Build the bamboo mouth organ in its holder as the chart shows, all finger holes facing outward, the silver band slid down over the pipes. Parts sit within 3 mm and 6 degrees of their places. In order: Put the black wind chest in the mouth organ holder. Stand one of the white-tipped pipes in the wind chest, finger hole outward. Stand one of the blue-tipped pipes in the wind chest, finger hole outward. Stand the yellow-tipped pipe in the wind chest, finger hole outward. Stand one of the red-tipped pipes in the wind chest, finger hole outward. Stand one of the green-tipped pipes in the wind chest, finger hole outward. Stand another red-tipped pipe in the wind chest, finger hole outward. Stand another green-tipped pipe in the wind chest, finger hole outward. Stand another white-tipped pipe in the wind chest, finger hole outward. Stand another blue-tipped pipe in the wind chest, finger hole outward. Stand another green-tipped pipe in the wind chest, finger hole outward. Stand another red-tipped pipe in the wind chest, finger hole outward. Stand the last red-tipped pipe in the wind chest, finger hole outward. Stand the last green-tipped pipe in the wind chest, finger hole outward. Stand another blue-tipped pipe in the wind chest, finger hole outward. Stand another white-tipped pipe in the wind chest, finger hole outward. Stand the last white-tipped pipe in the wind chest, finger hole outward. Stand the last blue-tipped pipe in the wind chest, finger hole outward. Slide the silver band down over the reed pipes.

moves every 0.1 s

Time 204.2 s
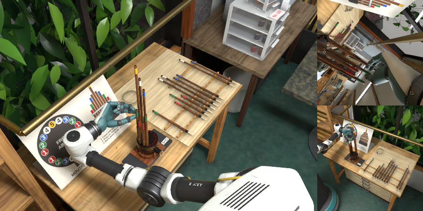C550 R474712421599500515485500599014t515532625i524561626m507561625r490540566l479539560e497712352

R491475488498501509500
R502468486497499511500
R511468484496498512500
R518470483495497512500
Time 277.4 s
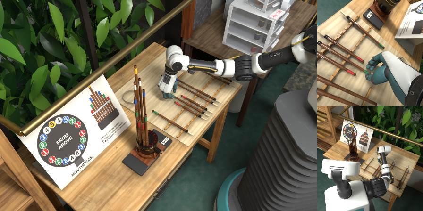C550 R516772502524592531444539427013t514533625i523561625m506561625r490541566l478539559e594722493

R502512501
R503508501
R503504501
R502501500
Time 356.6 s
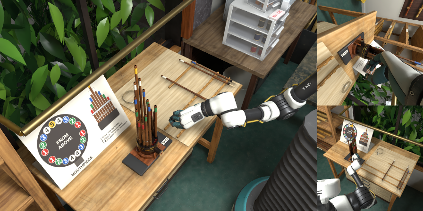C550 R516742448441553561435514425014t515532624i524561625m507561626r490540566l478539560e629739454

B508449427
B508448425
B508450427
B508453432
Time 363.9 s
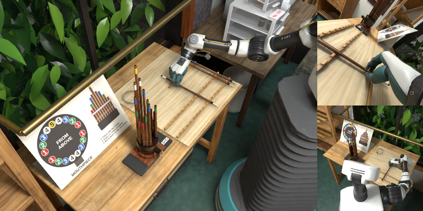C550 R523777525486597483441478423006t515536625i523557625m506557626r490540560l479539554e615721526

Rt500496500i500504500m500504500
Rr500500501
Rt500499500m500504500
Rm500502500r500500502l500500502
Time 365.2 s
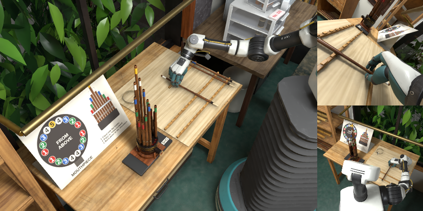C550 R523777525486597483441478423012t515533625i523560626m506561625r491540565l479539559e615721526

Rt500506500i500495500m500496500
Rt500501499i500499499m500495500
Rt500503499i500498499m500499500
Rt501508498i500496499m500498499
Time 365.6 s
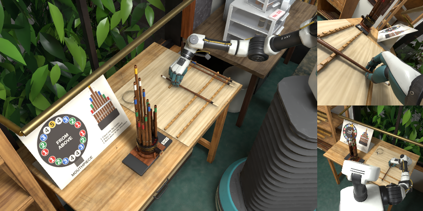C550 R523777525486597483441478423007t515535625i524557625m506557626r491540565l479539559e615721526

Rt502514496i499494499m500497498r500500498l500500498
Rt502516495i498492498m500494497r500500497l501500497
Rt501514495i498492497
Ri498491496m499493496r500500497l501501497
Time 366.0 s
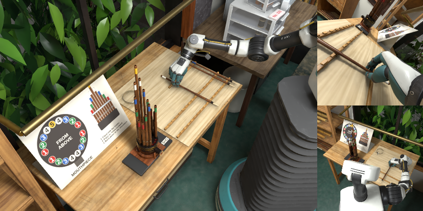C550 R523777525486597483441478423004t515538624i523557626m507557625r491540563l479539557e615721526

Rm499493497r500500497
Rt502514495l500500498
Ri499492497r499500497l500500498
R501492499
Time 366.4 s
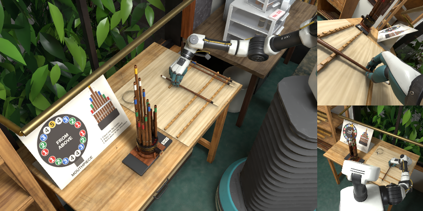C550 R523777525486597483441478423004t515538624i523556625m506557625r491540560l479540554e615721526

R501481499r500501498l500501498
R500472500501500500500
R498467501502501500500
R492466502505504502500r499501499l500501499
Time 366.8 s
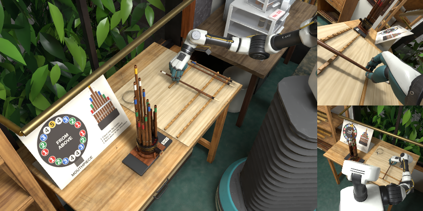C550 R523768525486598484440479423004t515538624i524556625m506557625r491540558l479541552e617720528

R484466502510508504500
R481464501514510506500
R484461498515511508500r500501499
R492460496515511511500
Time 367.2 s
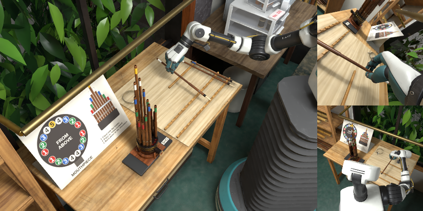C550 R515753527477597504432487428004t515538624i524556625m506557625r490541557l478542551e617722527

R502461495515510513500
R510462494514509514500
R516463493513508514500r500502499
R520465492512507514500
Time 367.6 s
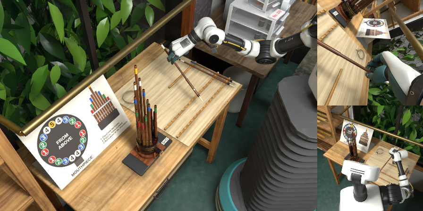C550 R518737526461588527425486436004t515538624i524556625m506557625r490542556l478542551e626727526

R522467492511506514500
R520473494509505512500
R515481497507503508500
R509488499505502505500
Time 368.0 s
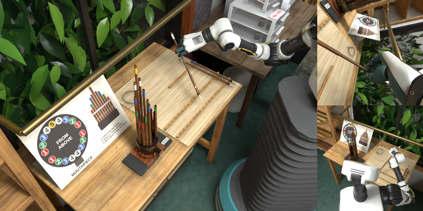C550 R525725524449575541423481439004t515538624i524556625m506557625r490543556l478542551e636730526

hold
hold
hold
hold
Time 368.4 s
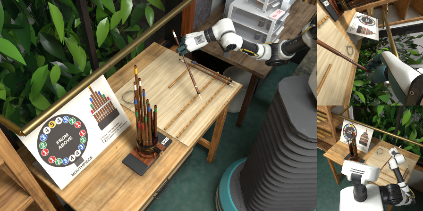C550 R526724524448574543423481439004t515538624i524556625m506557625r490543556l478542551e637730526

hold
R500499498
R499499498
hold
hold
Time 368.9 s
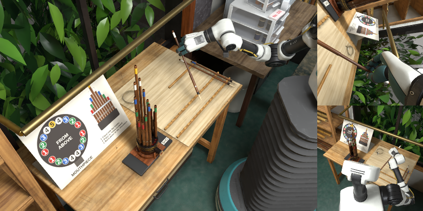C550 R526724524448574543423481439004t515538624i524556625m506557625r490543556l478542551e637731525

hold
B499503503
B497510512
B493521525
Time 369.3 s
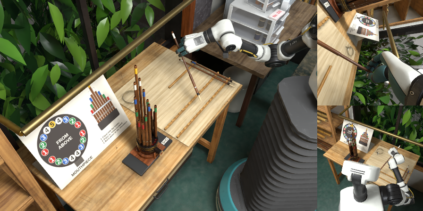C550 R525725521447574542424481438004t515538624i524556625m506557625r490543556l478542551e636731523

B489532538
B486541548
Rm500493496 B484547555
B482552561
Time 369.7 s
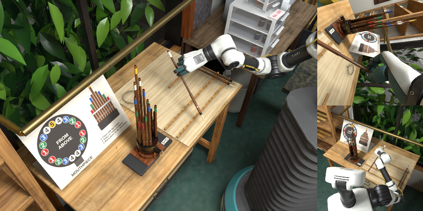C550 R521724484442574535433481428004t515538624i524556625m506557625r490543556l478542551e631731502

B481552563
B481552562
B482548558
B484543551
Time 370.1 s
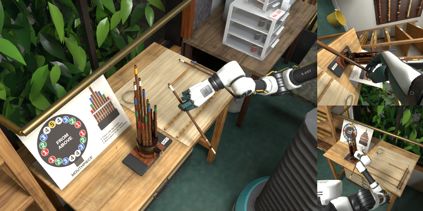C550 R525724437437574524447481417004t515538624i524556625m507557625r490543556l478542551e629730476

B488534541
B492524529
B496514516
hold
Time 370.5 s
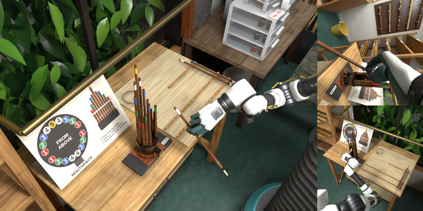C550 R530724413434573518455481413004t515538624i524556625m507557625r490543556l478542551e630730462

hold
hold
hold
hold
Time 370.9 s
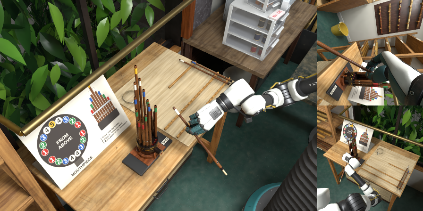C550 R529724415435574518455481413004t515538624i524556625m507557625r490543556l478542551e630730462

hold
hold
hold
hold
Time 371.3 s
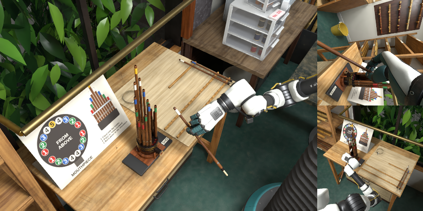C550 R530724414435574518455481413004t515538624i524556625m507557625r490543556l478542551e630731461

Rt503514496
R500497499
R496493501503500503500
R490489505505500507500
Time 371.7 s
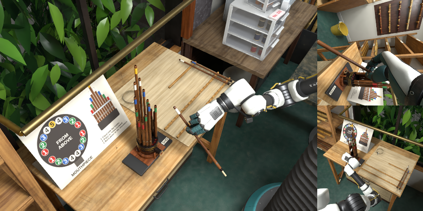C550 R529723414434572519455481413004t515538625i524556625m507557624r490543556l478542551e630730461

R485483508508499511500
R482478510511499513500
R481475508512499515500
R483473506512499516500
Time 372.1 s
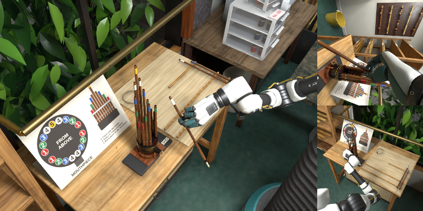C550 R521715419422556527459486410004t516538625i524556625m507556624r490543556l478542551e627729460

R487472503513498517500
R491471500513498517500
R494471496513498517500
R497471494512498516500
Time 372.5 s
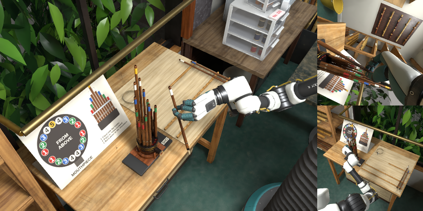C550 R515702419410530532464494407004t516538625i524556625m507556624r490543556l478542551e625730455

R498472494511498515500
R497476494509498514500
R495487496505499509500
R494497497502500504500
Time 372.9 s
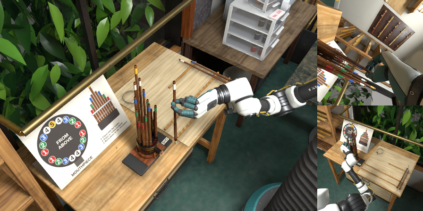C550 R513693417406509533467500406004t516538625i524556625m507556624r490543556l478542551e624731451

R496501498501500502500
R498500499
hold
hold
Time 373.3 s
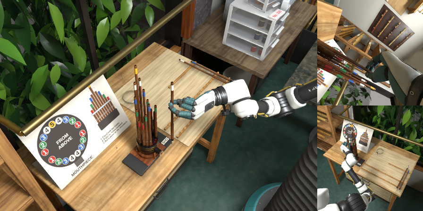C550 R511693417406507533467500406004t516538625i524556625m507556624r490543556l478542551e624732450

hold
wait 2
R502498498
Rt501515495m499494498
hold
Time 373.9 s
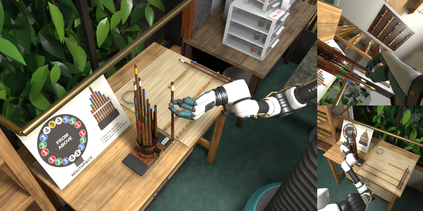C550 R512693417406507533467500406004t515538625i524556625m507557625r490543556l478542551e624732450

hold
R494499500500500502500
R487500500501500504500
R484500499501501505500
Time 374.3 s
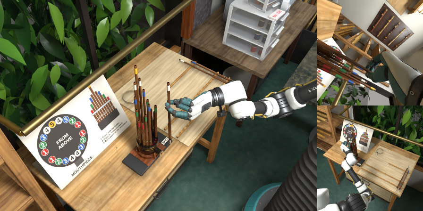C550 R508694417406503533467499406004t515538625i524556625m506557625r490543556l478542551e623731449

R484500499501501505500
R484501499501501504500
R484501500501501504500
R487501501
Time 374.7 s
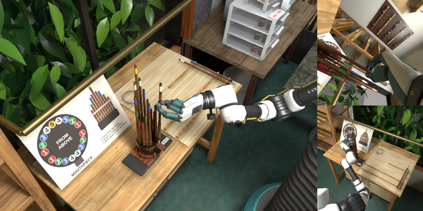C550 R500695417406498534466498406004t515538625i524556625m506557625r490543556l478542551e620731445

R491502501
R495501501
R498500500
R500499500
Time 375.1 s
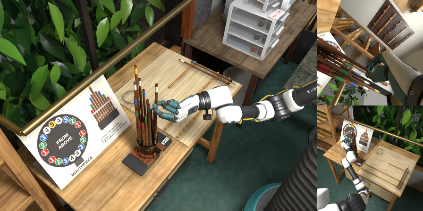C550 R498696418406497534466498406004t515538625i524556625m506557625r490543556l478542551e619730444

hold
hold
R502499500500500502500
R502500500499500504500
hold
